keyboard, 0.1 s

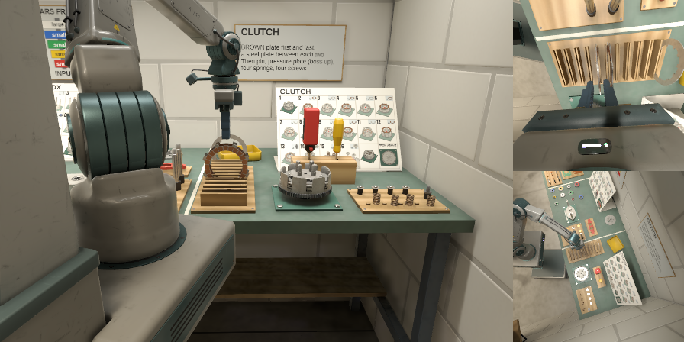R -82 205 962, 0 100 0, -2 0 100, 18. Base. Camera 1155, 0 31 95, 100 -1 0

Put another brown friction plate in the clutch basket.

> f9
